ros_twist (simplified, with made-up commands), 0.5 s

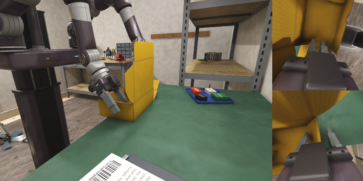R 523 -93 912, 60 -5 -80, 3 -100 8, 63. L 493 108 931, 13 -39 -91, -99 -4 -12, 20. Base. Camera 796 -506 1126, -43 85 -29, 90 44 -2

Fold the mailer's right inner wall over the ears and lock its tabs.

right_twist: {linear: {x: -0.001, y: -0.035, z: -0.013}, angular: {x: -0.08, y: 0.00, z: 0.00}}
right_gripper: {position: 0.024}
left_twist: {linear: {x: 0.000, y: 0.000, z: 0.000}, angular: {x: 0.00, y: 0.00, z: 0.00}}
left_gripper: {position: 0.020}
cmd_vel: {linear: {x: 0.000, y: 0.000}, angular: {z: 0.000}}
